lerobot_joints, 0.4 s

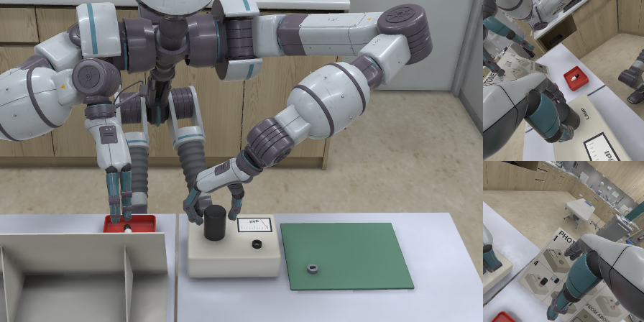R joints 109 58 -50 136 65 -102 66, 610 -197 987, 0 0 -100, 100 0 0, 119, tips 21 -14 152, 30 130 154, 6 130 155. L joints 153 43 -121 119 130 -42 -49, 579 28 868, -1 1 -100, 20 98 1, 58, tips 22 -19 153, 29 -97 155, 6 -97 155. Torso joints 277. Camera 1825 -280 1935, -78 23 -58, 25 97 5
{"right_j1.pos": 108.7, "right_j2.pos": 57.8, "right_j3.pos": -49.8, "right_j4.pos": 135.8, "right_j5.pos": 65.1, "right_j6.pos": -101.7, "right_j7.pos": 65.5, "right_grip.pos": 100, "right_thumb_x.pos": 21.3, "right_thumb_y.pos": -13.6, "right_thumb_z.pos": 151.9, "right_index_x.pos": 30.0, "right_index_y.pos": 129.6, "right_index_z.pos": 153.6, "right_middle_x.pos": 5.7, "right_middle_y.pos": 130.3, "right_middle_z.pos": 154.5, "left_j1.pos": 152.6, "left_j2.pos": 42.5, "left_j3.pos": -120.9, "left_j4.pos": 118.9, "left_j5.pos": 130.0, "left_j6.pos": -42.3, "left_j7.pos": -48.6, "left_grip.pos": 48, "left_thumb_x.pos": 21.5, "left_thumb_y.pos": -18.9, "left_thumb_z.pos": 153.4, "left_index_x.pos": 29.4, "left_index_y.pos": -96.7, "left_index_z.pos": 155.0, "left_middle_x.pos": 5.9, "left_middle_y.pos": -97.2, "left_middle_z.pos": 154.7, "t1.pos": 277.2}

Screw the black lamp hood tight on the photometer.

{"right_j1.pos": 108.8, "right_j2.pos": 57.8, "right_j3.pos": -49.8, "right_j4.pos": 135.8, "right_j5.pos": 65.1, "right_j6.pos": -101.9, "right_j7.pos": 65.5, "right_grip.pos": 100, "right_thumb_x.pos": 21.2, "right_thumb_y.pos": -13.5, "right_thumb_z.pos": 151.9, "right_index_x.pos": 30.0, "right_index_y.pos": 129.5, "right_index_z.pos": 153.6, "right_middle_x.pos": 5.7, "right_middle_y.pos": 130.2, "right_middle_z.pos": 154.5, "left_j1.pos": 165.8, "left_j2.pos": 39.2, "left_j3.pos": -136.0, "left_j4.pos": 126.5, "left_j5.pos": 117.2, "left_j6.pos": -22.2, "left_j7.pos": -16.6, "left_grip.pos": 49, "left_thumb_x.pos": 21.4, "left_thumb_y.pos": -19.1, "left_thumb_z.pos": 153.4, "left_index_x.pos": 29.4, "left_index_y.pos": -96.6, "left_index_z.pos": 155.0, "left_middle_x.pos": 5.9, "left_middle_y.pos": -97.3, "left_middle_z.pos": 154.7, "t1.pos": 276.2}
